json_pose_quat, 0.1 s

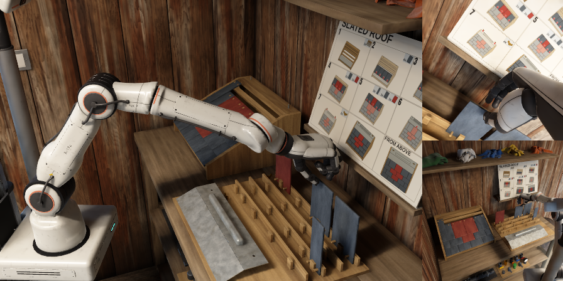R 849 92 205, 32 14 -94, 86 37 35, 19, tips 21 46 176, 34 86 178, 9 86 178, -14 57 94, -30 55 84. Base. Camera 647 -1070 928, -9 88 -46, 100 8 -4
{"arm": {"position": [0.849, 0.092, 0.205], "rotation": [0.095, 0.542, 0.822, 0.148], "gripper": 0.019, "thumb": [0.021, 0.046, 0.176], "index": [0.034, 0.086, 0.178], "middle": [0.009, 0.086, 0.178], "ring": [-0.014, 0.057, 0.094], "little": [-0.030, 0.055, 0.084]}, "base": [0.000, 0.000, 0.000]}

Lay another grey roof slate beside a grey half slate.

{"arm": {"position": [0.849, 0.092, 0.200], "gripper": 0.018, "middle": [0.009, 0.087, 0.178], "ring": [-0.014, 0.057, 0.093]}}
